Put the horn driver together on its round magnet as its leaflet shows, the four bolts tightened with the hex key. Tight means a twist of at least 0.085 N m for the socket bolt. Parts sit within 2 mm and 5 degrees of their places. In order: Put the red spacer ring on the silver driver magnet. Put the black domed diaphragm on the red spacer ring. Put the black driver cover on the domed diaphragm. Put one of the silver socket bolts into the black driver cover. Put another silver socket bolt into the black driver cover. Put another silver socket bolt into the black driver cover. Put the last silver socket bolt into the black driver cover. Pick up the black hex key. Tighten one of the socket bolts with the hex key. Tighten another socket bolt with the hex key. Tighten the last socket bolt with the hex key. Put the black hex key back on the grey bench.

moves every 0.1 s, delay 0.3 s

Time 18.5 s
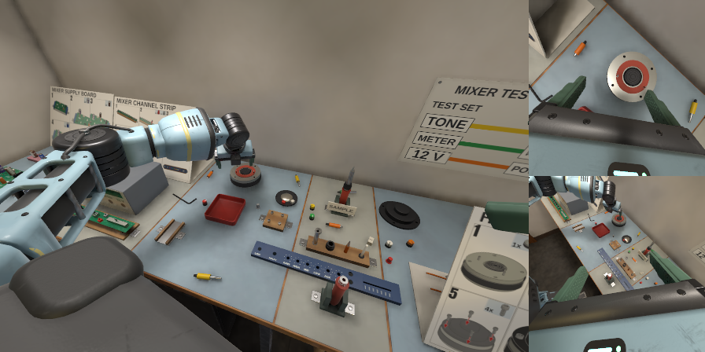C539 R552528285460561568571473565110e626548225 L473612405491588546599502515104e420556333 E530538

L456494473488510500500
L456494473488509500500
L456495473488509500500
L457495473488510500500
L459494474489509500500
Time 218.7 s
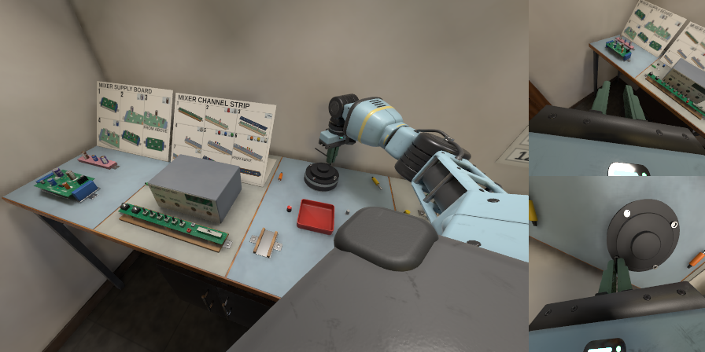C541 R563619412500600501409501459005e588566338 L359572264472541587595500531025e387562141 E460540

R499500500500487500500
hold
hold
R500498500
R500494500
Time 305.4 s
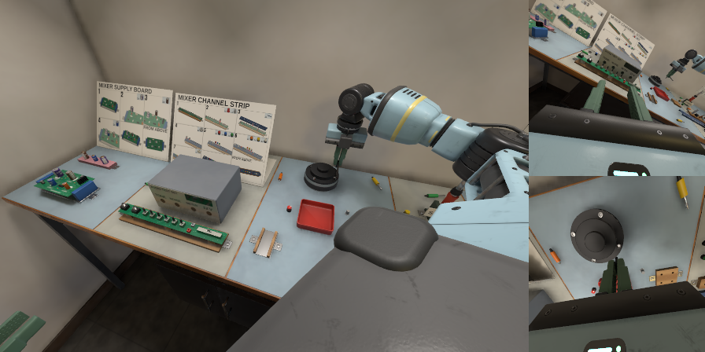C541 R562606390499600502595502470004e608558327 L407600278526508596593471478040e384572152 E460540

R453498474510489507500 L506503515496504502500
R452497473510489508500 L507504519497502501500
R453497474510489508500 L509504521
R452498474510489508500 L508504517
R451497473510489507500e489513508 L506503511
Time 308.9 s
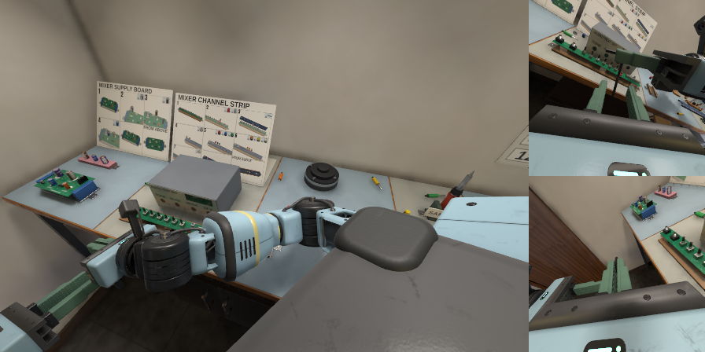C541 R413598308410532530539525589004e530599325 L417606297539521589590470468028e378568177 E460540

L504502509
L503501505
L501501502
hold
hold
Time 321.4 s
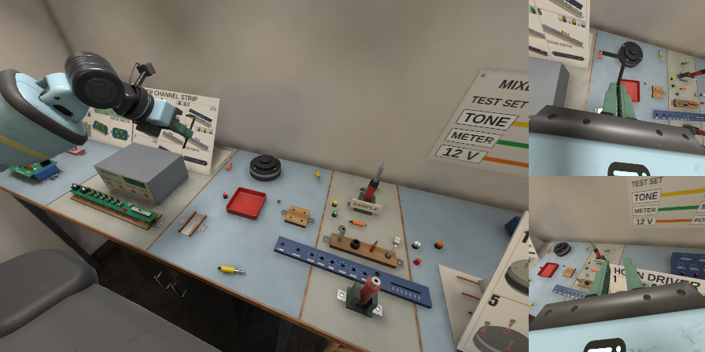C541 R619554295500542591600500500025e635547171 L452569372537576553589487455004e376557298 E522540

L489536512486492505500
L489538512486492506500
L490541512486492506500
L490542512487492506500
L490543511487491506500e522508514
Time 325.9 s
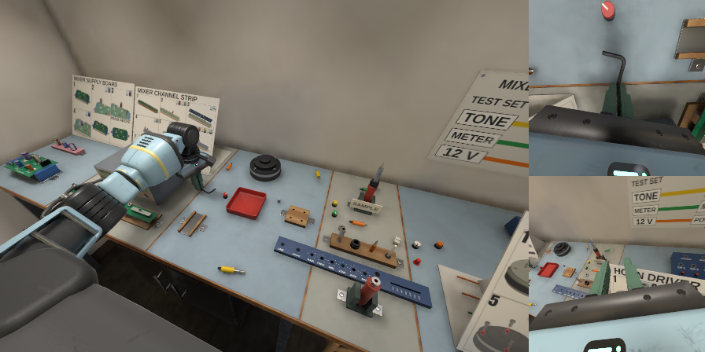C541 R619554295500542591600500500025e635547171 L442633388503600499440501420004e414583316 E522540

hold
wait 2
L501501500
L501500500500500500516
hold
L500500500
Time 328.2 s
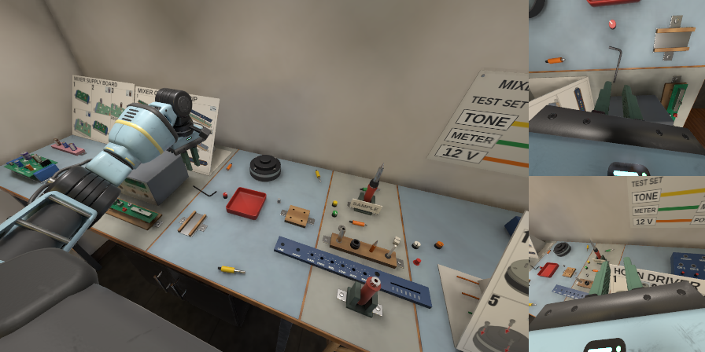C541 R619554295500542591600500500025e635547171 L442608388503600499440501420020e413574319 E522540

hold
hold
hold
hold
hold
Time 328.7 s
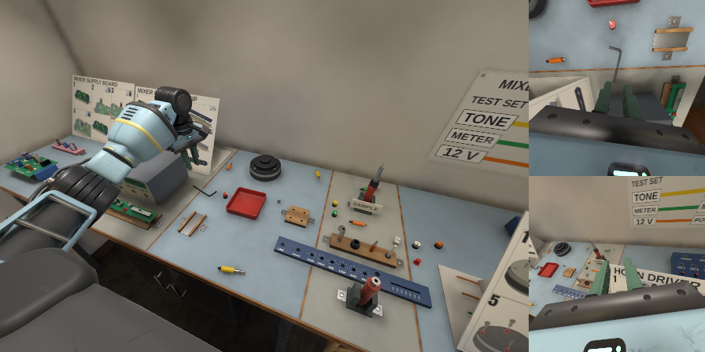C541 R619554295500542591600500500025e635547171 L442607388503600499440501420020e413574319 E522540

hold
hold
hold
hold
hold
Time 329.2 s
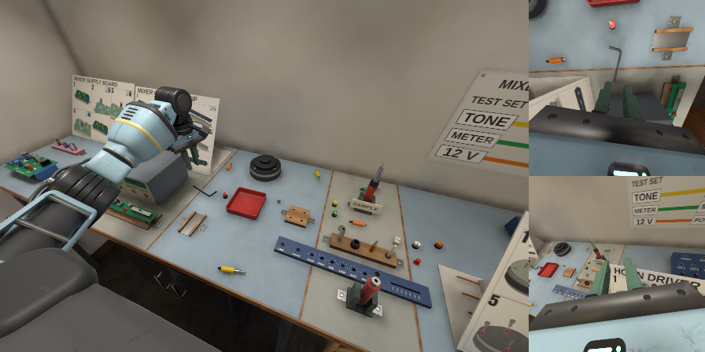C541 R619554295500542591600500500025e635547171 L442607388503600499440501420020e413574319 E522540

done
